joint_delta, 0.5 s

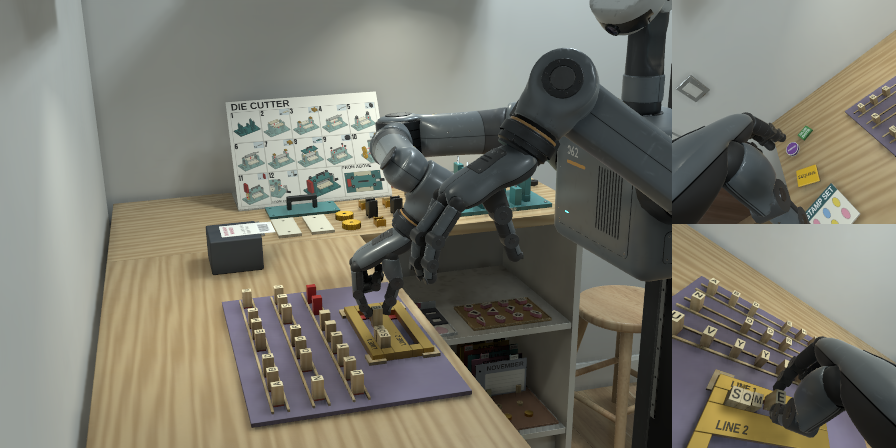R joints 73 49 -64 113 -130 97 -86, 500 -41 891, -1 1 -100, 94 -34 -1, 4, tips 16 31 123, 25 59 125, 6 44 67, -13 41 59. L joints 26 80 10 125 78 -96 40, 504 337 1111, 0 0 -100, -100 0 0, 96, tips 17 13 122, 29 -106 123, 6 -107 125, -18 -107 121. Torso joints 566. Camera 875 1169 1449, -24 -92 -31, -96 26 -4

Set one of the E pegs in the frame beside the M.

R484486474493469483517496t501502500i500498500m500500500r500500500 L499500500500500500500500
